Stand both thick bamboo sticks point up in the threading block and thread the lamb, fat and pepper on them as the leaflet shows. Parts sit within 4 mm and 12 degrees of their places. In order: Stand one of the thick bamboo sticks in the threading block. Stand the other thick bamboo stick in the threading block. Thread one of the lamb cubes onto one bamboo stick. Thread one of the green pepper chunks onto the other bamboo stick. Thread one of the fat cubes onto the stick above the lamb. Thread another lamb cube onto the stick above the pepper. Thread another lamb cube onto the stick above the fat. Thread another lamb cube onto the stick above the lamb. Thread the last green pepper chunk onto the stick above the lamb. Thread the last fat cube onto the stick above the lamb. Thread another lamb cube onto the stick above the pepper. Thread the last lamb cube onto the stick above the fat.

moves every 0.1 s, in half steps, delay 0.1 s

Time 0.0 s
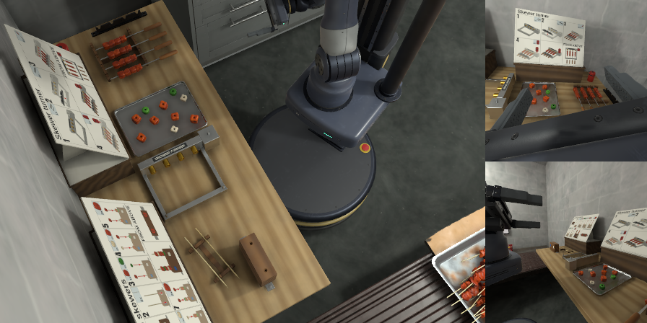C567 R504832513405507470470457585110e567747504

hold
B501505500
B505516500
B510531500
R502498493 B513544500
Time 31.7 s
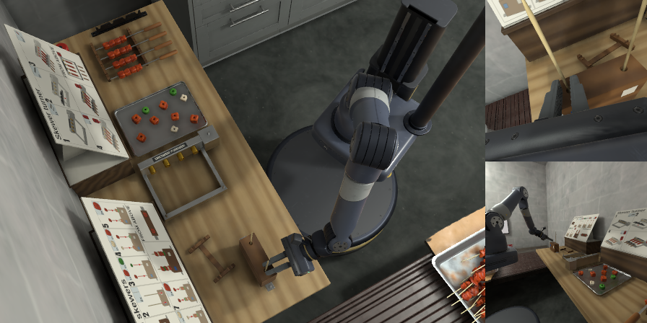C567 R522883332418550471466498594015e578775380

R523472512
R541454521
R548440530
R531440547499502498500
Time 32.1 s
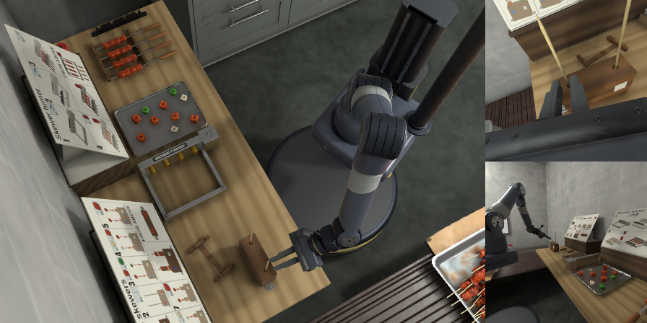C567 R527877334418550471466498594015e582770384

R503446566499504498522
R467460579499508498500
R444472589500512497500
R432480591500514494500
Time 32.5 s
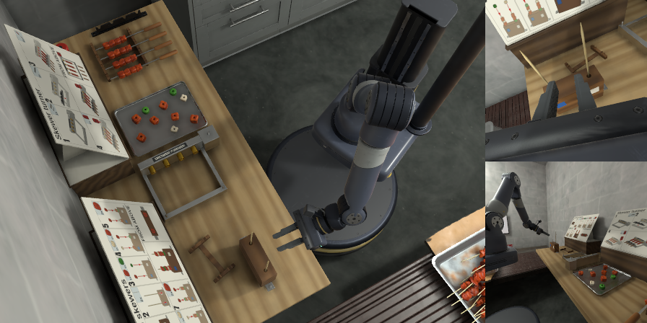C567 R527865349418551474469499595031e584759397

R431484592500516494500
R432488591499516496500
R432490591499516496500
R431490592500518494500
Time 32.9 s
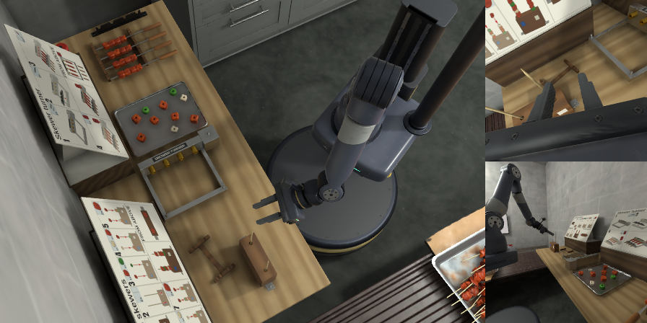C567 R513862368418554483480501598037e578754408

R435494591500518494500
R436498592500518494500
R436500595500518494500
R438502594500518497500
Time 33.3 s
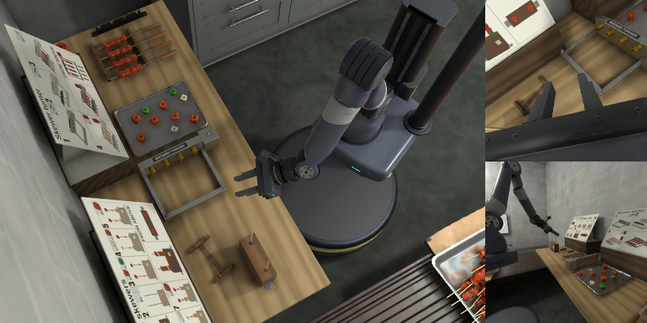C567 R499861389419558494493501600037e572751419

R439506593500518497500
R439510595500518494500
R439510595500518494500
R442514596499518496500
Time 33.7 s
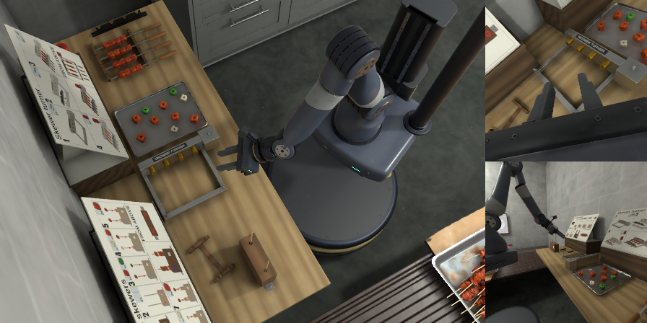C567 R487863409421561504506502600037e565751426

R443518597500518494500
R445520596500516494500
R446522595500518494500
R447526596499518496500
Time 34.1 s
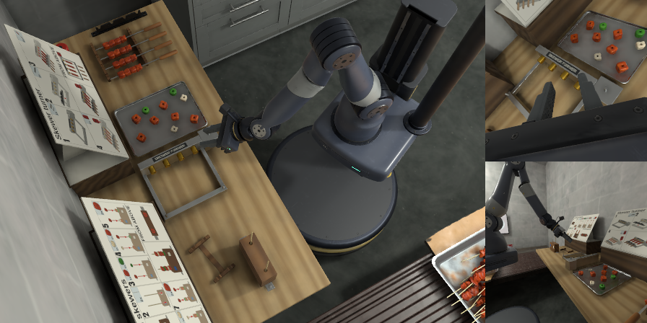C567 R475867430425564514519501598037e556753433

R451528594499516496500
R450530596500518494500
R451532594502518496500
R452536589500514497500
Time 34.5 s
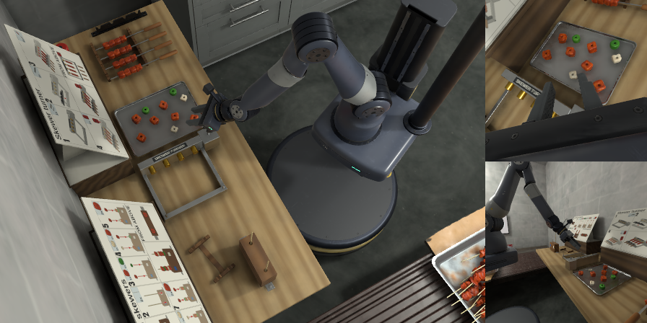C567 R464874451430568523532501595037e545758441

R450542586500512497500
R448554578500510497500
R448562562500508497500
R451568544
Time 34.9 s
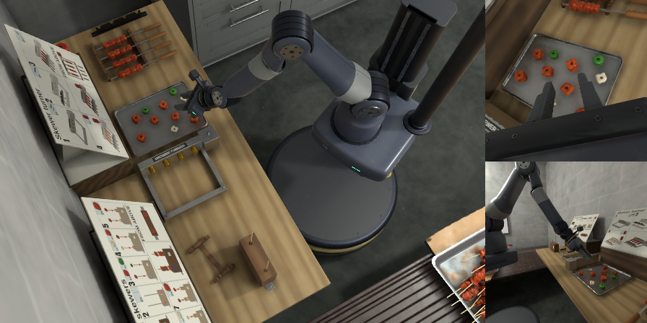C567 R453885469434569528540500592037e533767450

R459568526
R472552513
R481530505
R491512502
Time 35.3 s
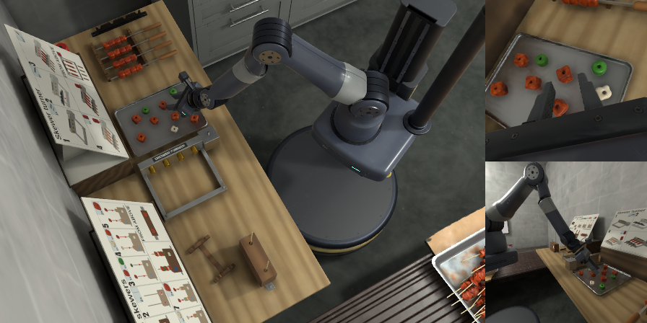C567 R446897475435570529541500591037e522780454

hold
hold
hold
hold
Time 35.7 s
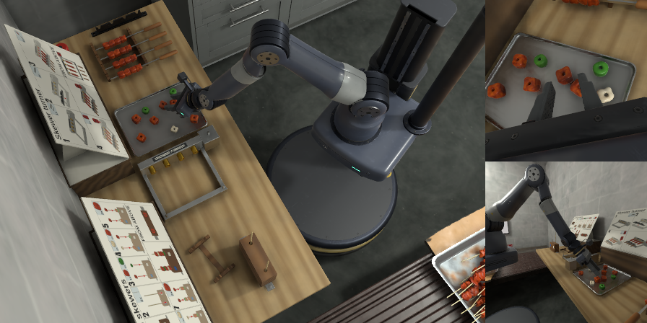C567 R444898475434570529541500591037e521782455

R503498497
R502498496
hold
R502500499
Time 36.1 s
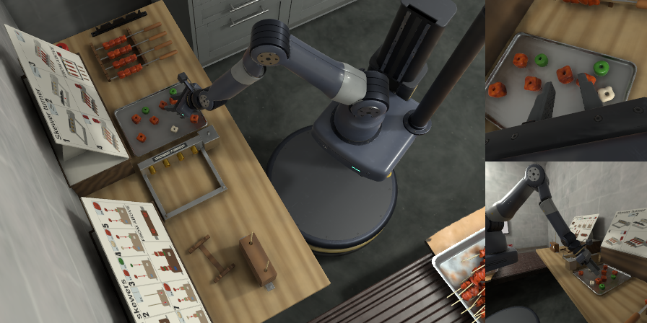C567 R444898475434570529541500591037e521782454

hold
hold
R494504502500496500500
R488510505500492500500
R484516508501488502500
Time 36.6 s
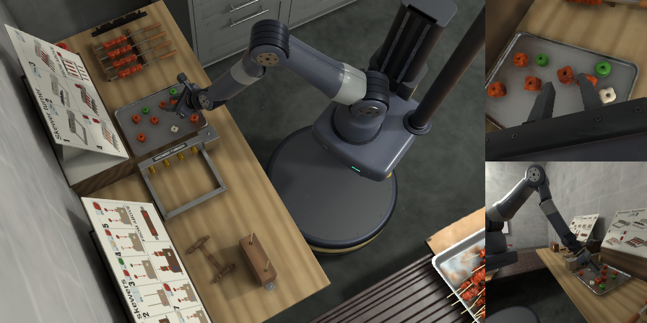C567 R443899475434570528539500592037e521782455

R482520507503486500500
R480520507500490500500
R480522507
R485526504
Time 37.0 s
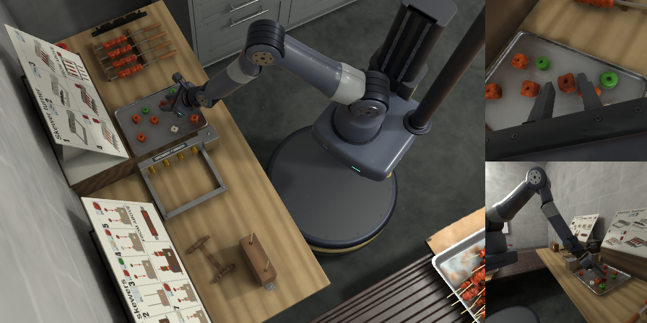C567 R440902476431569524532499595037e518786458

R491528502
R501526502
hold
R502496499500500500500
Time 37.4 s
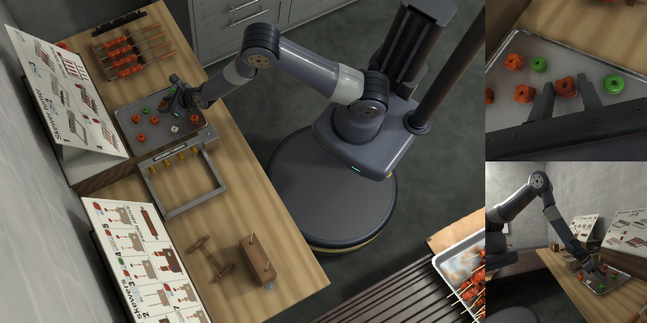C567 R437906477432569523531499595037e516791459

hold
R502498499
hold
hold
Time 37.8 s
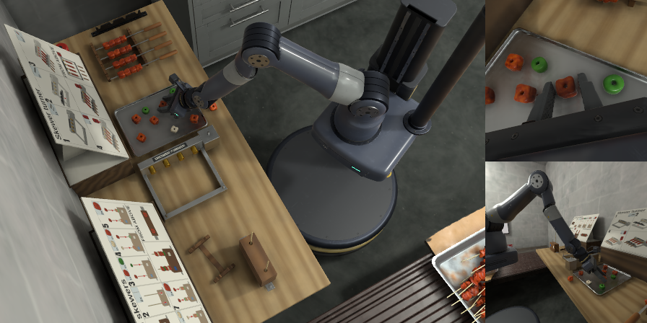C567 R437906477432569523531499595037e516790459

hold
hold
R500498500500500500493
hold
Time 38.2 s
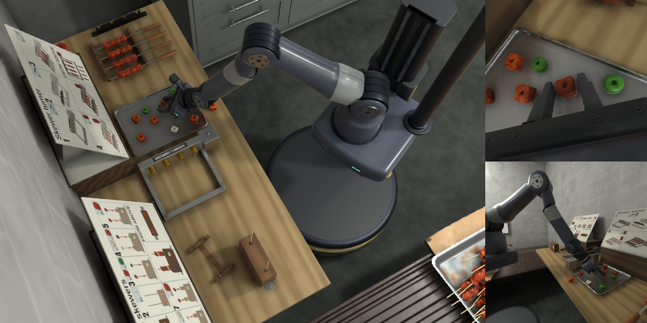C567 R437906477432569523531499595037e516790459

R503500500500500500493
R503500500500500500493
R503498500500500500493
hold
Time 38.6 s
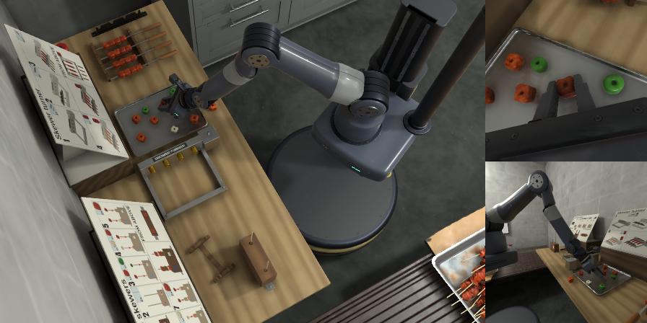C567 R437906477432569523531499595025e516791459

hold
R500488500500500500493
R500472500500500500504
R503444495
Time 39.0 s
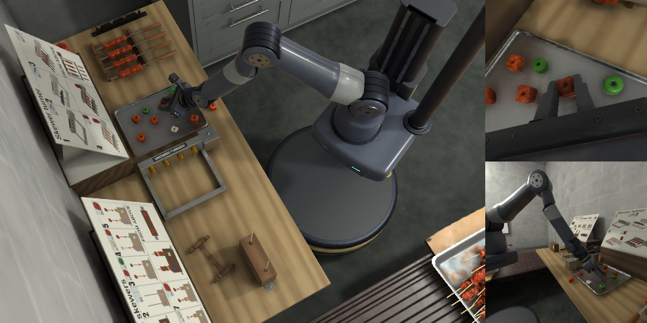C567 R437905477432569523531499595024e517790459

R508416488
R519406473500496500500
R531408456500494500500
R542422438500492500500
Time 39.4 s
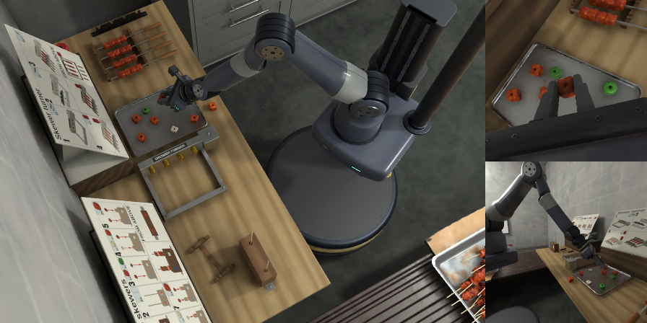C567 R438890474432569522530499595024e524778456

R549438428500490500500
R553446419500486500500
R554450415500484500500
R556456417500484500500
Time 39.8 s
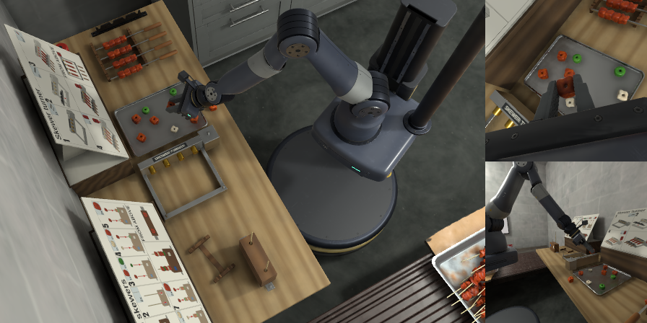C567 R449874457430569516522499598024e537764449

R559456414500482500500
R559458414500482500500
R559460414499484498500
R560462413499484498500
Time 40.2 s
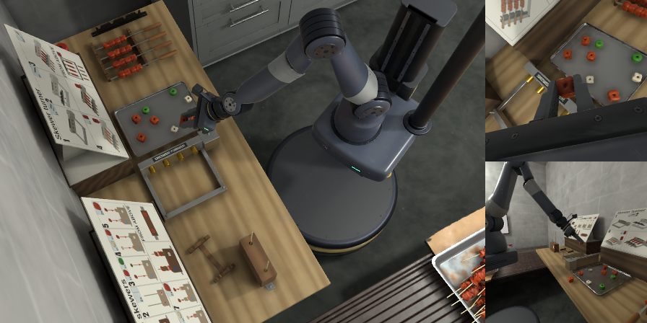C567 R461865438428569508509499600024e550755442

R562464415500482500500
R561466417500482500500
R563468416500484500500
R563470416499484498500
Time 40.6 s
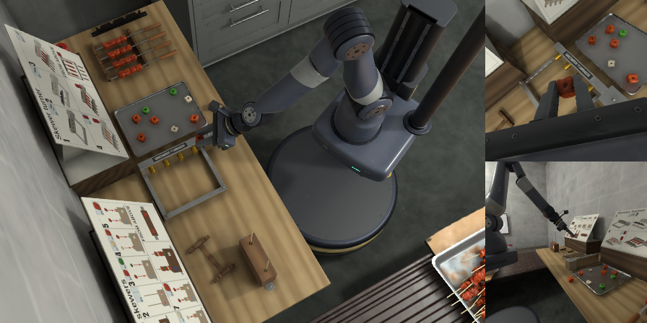C567 R474857420428569499497499600024e563749437

R566472416499482498500
R568474417500482500500
R568478417500484500500
R570478415500484500500
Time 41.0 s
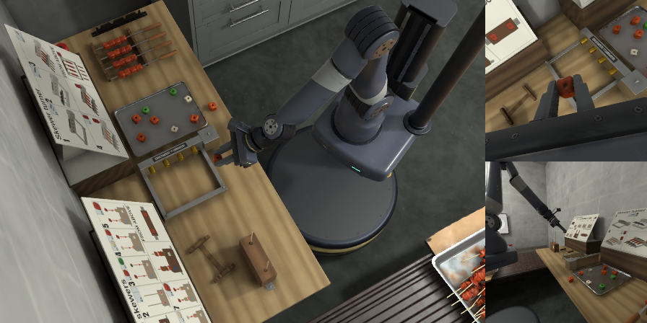C567 R488851401429569490485498599024e575746436

R571480417499482498500
R571484417499482498500
R570486418499482498500
R573486418500484500500
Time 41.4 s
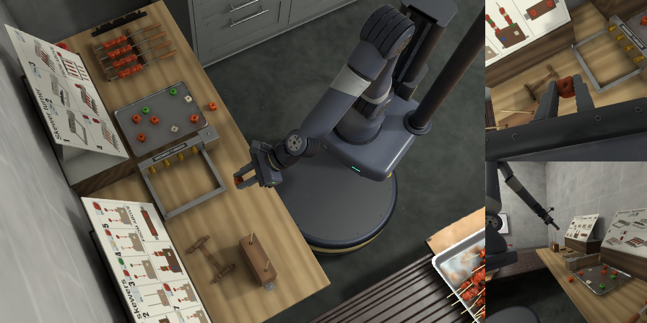C567 R501847385430569482474498596024e583744435

R574488420498484501500
R575490419499484498500
R574492417499484498500
R569494414500486500500
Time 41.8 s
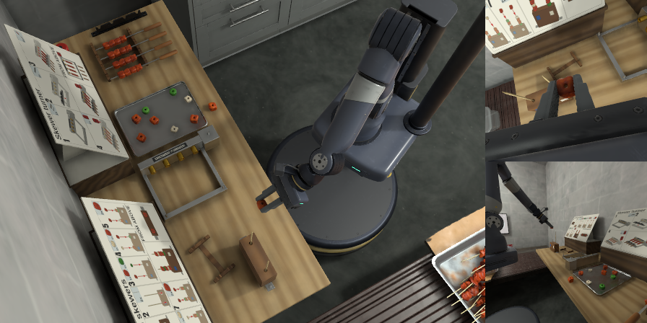C567 R519845365433569473461498592024e587744434

R562498412500490500500
R548502411499494498500
R532508413499496498500
R518510431
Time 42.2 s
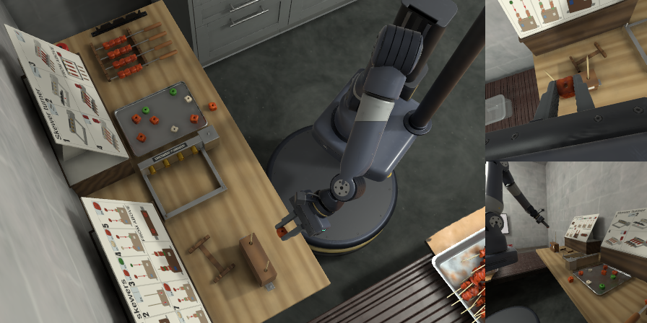C567 R531845345435569469455498590024e588746425

R504508455
R499504477
hold
hold
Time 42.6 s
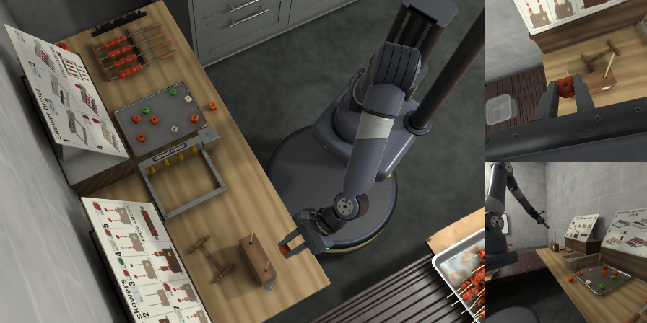C567 R532846336435569469455498589024e587749416

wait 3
R498498504
hold
R498500504
hold
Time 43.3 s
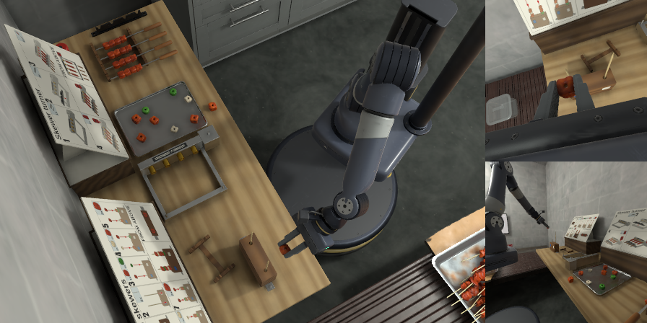C567 R532846337435569468455498589024e587749416

hold
R486498493
R473498486
R461500481
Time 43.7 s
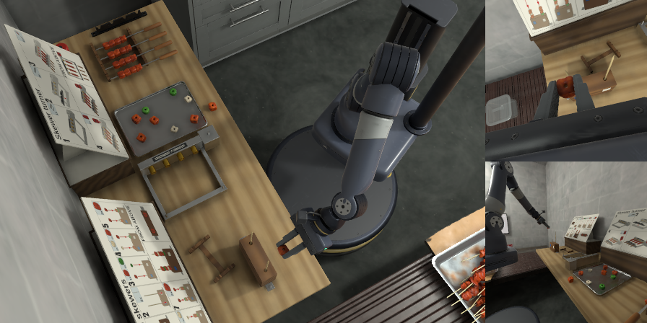C567 R530846336435569468455498589024e586749415

R458502478498500501500
R465510483
R477518488
R489526496
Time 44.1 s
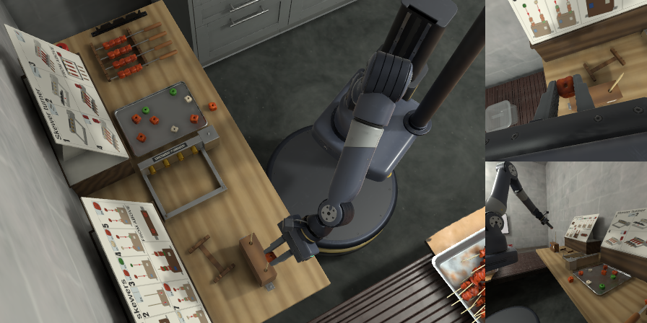C567 R522848332435569468455499589024e582751411

R497528500
R501536502
R501542502
R500552503
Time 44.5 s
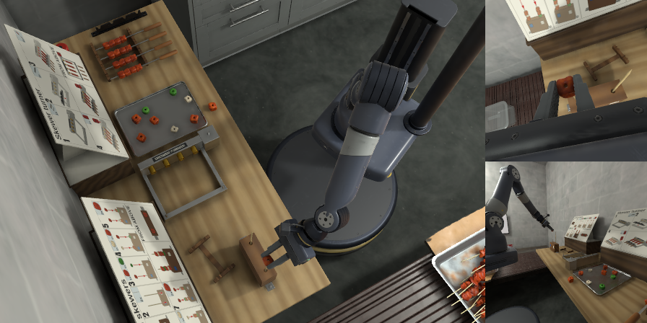C567 R521856331435569468455499589024e580754406

R500558503
R500566503
R500564503
R500564503
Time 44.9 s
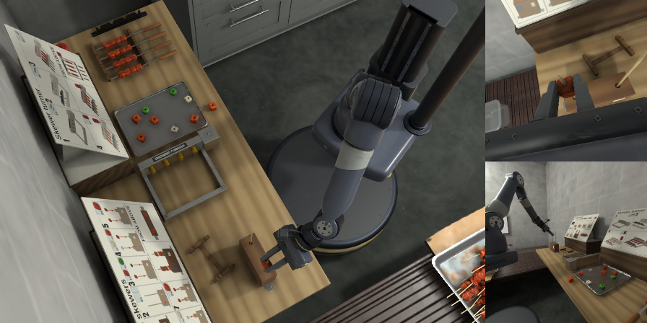C567 R521869331435569468455499589024e577759399

R500562503
R498552501
R500540500
R500528503
